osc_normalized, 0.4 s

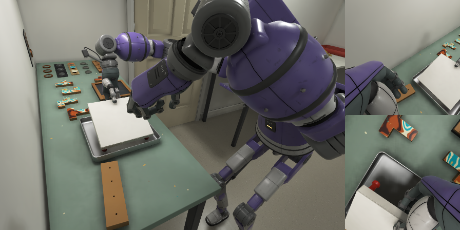R 612 -301 108, 3 92 -39, 1 -39 -92, 12, tips 16 33 124, 24 60 125, 7 60 125, -10 43 56. L 612 29 269, -39 -34 -85, -89 39 25, 44, tips 15 -17 124, 24 -76 126, 6 -76 125, -10 -40 66. Base. Camera 794 345 481, -49 -69 -53, -85 52 10

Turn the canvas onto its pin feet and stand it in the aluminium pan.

[0.001, 0.001, -0.035, -0.007, 0.002, 0.001, 1.00, 0.000, 0.000, 0.000, 0.000, 0.000, 0.000, 0.000, 0.000, 0.000, 0.000, 0.000, 0.000, 0.000, 0.000, 0.000, 0.000, 0.000, 0.000, 0.08, 0.000, 0.000, 0.000, 0.000, 0.000, 0.000, 0.000, 0.000, 0.000, 0.000, 0.000, 0.000, 0.000, 0.000, 0.000]
